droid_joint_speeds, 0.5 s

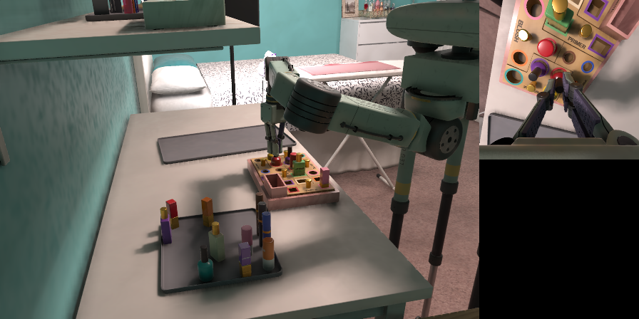R joints 1 109 80 117 -110 -90 -35, 422 -372 891, 1 0 -100, 99 10 1, 12. Torso joints 587. Base. Camera 1073 562 1344, -45 -80 -39, -86 50 -4

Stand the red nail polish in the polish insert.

[0.00, -0.01, 0.02, 0.01, 0.02, 0.01, -0.01, 0.94, 0.000, 0.000, 0.000, 0.000]
